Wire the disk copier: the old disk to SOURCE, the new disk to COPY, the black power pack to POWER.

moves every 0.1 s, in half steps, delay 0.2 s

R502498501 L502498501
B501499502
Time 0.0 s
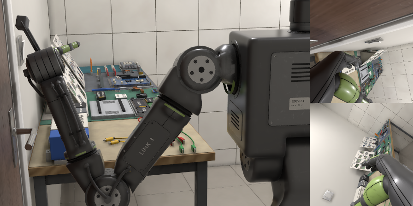C515 R598549581401485492492502600096t515488623i521606624m504606625r487607622l472604602e671608509 L440540528538488592582457461096t515512623i521394624m504394625r487393622l472396602e474604462

B502496506
B505491513
B508486520
R508502503 B510481526
B512477532
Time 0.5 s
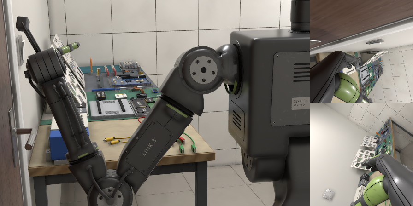C515 R597549583402485490489502599096t515488623i521606624m504606625r487607622l472604602e672608511 L440540526535488593582457463096t515512623i521394624m504394625r487393622l472396602e476604461

B515474538
B518470545
B520466551
B523463556
B525460559
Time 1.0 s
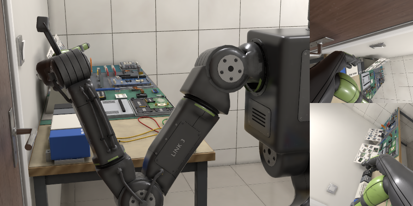C515 R595549594404485476475502597096t515488623i521606624m504606625r487607622l472604602e678608531 L447540515522488597587457475096t515512623i521394624m504394625r487393622l472396602e490604457

B527456565
B528454569
B530452573
B532449576
B533447578
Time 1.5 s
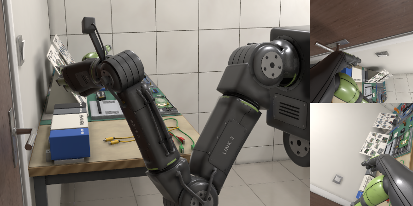C515 R587549612412485454453502588096t515488623i521606624m504606625r487607622l472604602e682608569 L462540500498488599590457497096t515512623i521394624m504394625r487393622l472396602e516604453

B533446581
B535445584
B536444584
B537443586
B536444586
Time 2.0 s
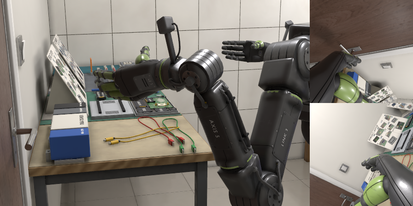C515 R571549630430485430429502570096t515488623i521606624m504606625r487607622l472604602e674608617 L485540487469488594587457524096t515512623i521394624m504394625r487393622l472396602e550604458

B536444586
L498500499 B536443585
B535444583
B535445583
B533447580
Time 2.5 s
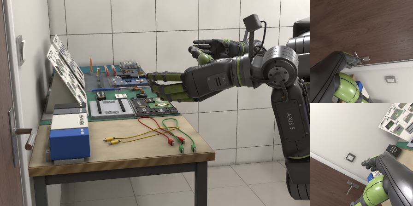C515 R548549644456485411410502544096t515488623i521606624m504606625r487607622l472604602e650608664 L512540481440488580575457550096t515512623i521394624m504394625r487393622l472396602e583604474

B532449577
B531451574
B530452571
B527455567
B526458563
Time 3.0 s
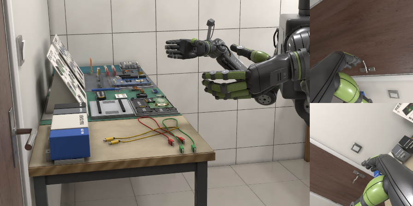C515 R525549650484485403401502516096t515488623i521606624m504606625r487607622l472604602e616608699 L537540483420488559557457570096t515512623i521394624m504394625r487393622l472396602e608604497

B524461558
B521465552
B518468547
B516472542
B514476535
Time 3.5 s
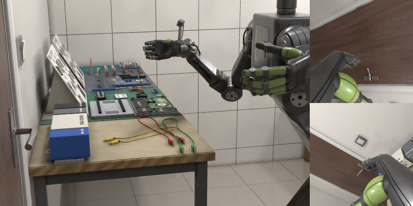C515 R506549650505485401400502494096t515488623i521606624m504606625r487607622l472604602e584608718 L555540489409489540541457581096t515512623i521394624m504394625r487393622l472396602e622604520

B512480530
B509484523
B506488517
B504493510
hold
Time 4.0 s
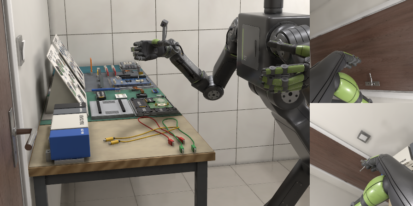C515 R497549648517485403401502483096t515488623i521606624m504606625r487607622l472604602e564608725 L564540494405489529531457585096t515512623i521394624m504394625r487393622l472396602e627604533

hold
hold
Rm500498500
Ri498500500m500481499r500489501l500498501
Ri496500500m500456485r500458494l502476507
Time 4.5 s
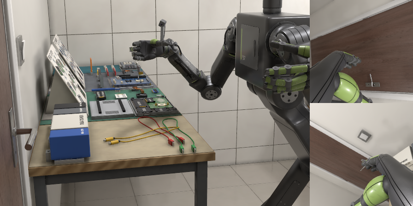C515 R496549647518485403402502482096t515488623i521606624m504606625r487607622l472604602e561608726 L565540494405488528530457585096t515512623i521394624m504394625r487393622l472396602e627604535

Ri495500500m502446462r502437467l506446496
Rm502461457r503451448l507440468
Ri498500500m502484470l505463455
Rl501490466
Rm500499494
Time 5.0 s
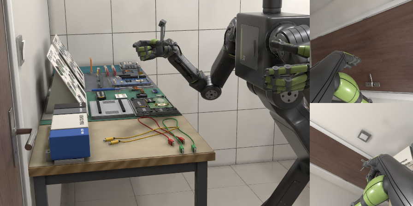C515 R496549647518485403402502482072t515488623i516604624m506545585r490540580l478541585e561608726 L565540494405488528530457585096t515512623i521394624m504394625r487393622l472396602e627604535

Rm500500496r500500498l500502495
Rm500500497r500501496l501501497e499494510
Rr500501496e500484525
Rr500500498l500500499e499478535
R499494502497498497500t500507502i500494502r500500499e499476535 L497498503
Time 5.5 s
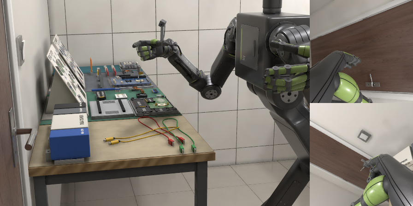C515 R496549647518485403402502482072t515488623i515606624m506544575r490540568l479539560e561608727 L565540494405488528530457585096t515512623i521394624m504394625r487393622l472396602e627604535

R503478499481496487500t500512502i500489502e496486518 L484500509498504499500
R504456495462492475500t500511501i500488501e494506487 L470500515494510498500
R503434492442482459500t500510498i500489496e489524456 L455502521491514495500
R501420496427474446500t500508494i500490491e486530441 L441502524489516494500
R497422503423470440500t500510488i501487483 L428502533487520496500
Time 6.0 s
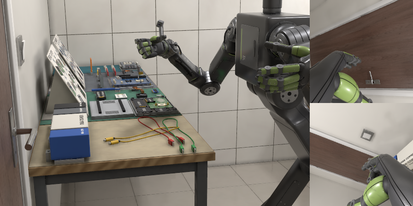C515 R497542646519464409404511476053t515500625i515592626m506544574r490540566l479539560e560605732 L561541497406490533534459585096t515512623i521394624m504394625r487393622l472396602e627604535

R492430510422464438500t501511484i501489486 L421504539485524495500
R484442518422460438500t501512488i501491492 L422504543485524495500
R478454520424458437500t501513493i501491498 L425504548483524494500
R470468520424454437500i500495500 L427504554481524494500
R464482519426452437500t501509499i501495500 L430504557481524494500
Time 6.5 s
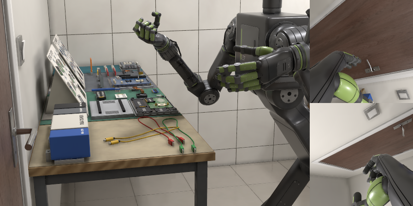C515 R494521650502408461432527432026t517518608i517574608m506544574r490540566l479539560e557611716 L541543507414500552549467581096t515512623i521394624m504394625r487393622l472396602e623601530

R449502514427452435500t500503500i500499500 L432506559481524494500
R435518510426452433500t500500499i501493497m500500498r500500499l500500499 L433508562479524493500
R427534503426454433500t500499500i500497500m500499500r499500500l501500500 L438510564477524492500
R430546495425456435500t500502500m500500501r499500500 L442512567477526494500
R436556483424456437500t500504499i500497499m500500501r500500499l500500499 L445514568477526494500
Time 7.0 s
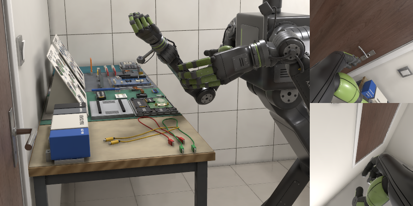C515 R478521655449415516479494403013t517526606i518565606m506544573r490540566l479539559e552610713 L523546522429516568565478573096t515512623i521394624m504394625r487393622l472396602e618595523

R443562476424458437500t501512495i502488494m500500497r500500497l500500498e498512438 L447518571475524494500
R449566470426462439500t500503499i500497499m500500499r501500500l500500499e499508441 L452520573472524495500
R455570464425466441500t500497502i499504503m500500501r500500501l500500501e496504450 L457524576472526495500
R464576456423470440500e488496466 L462528576470526494500
R474578453425474441500e480490485 L466532571470526494500
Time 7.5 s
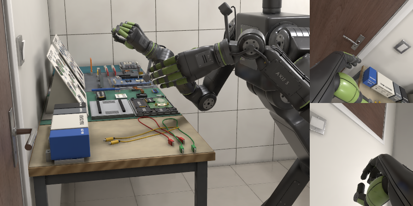C515 R460540649406478526493436423003t518533604i519559605m506543573r490540565l479539558e550613698 L509552541448537577580490559096t515512623i521394624m504394625r487393622l472396602e611585514

R481580449425478441500e474486489 L471536568470526494500
R489580446424484443500e472484490 L476540566468524494500
R498578444426490443500e474484483 L481544561468524494500
R504580444431496443500e478486478 L487546557470524494500
R508586444435504442500e479486474 L492548550471522492500
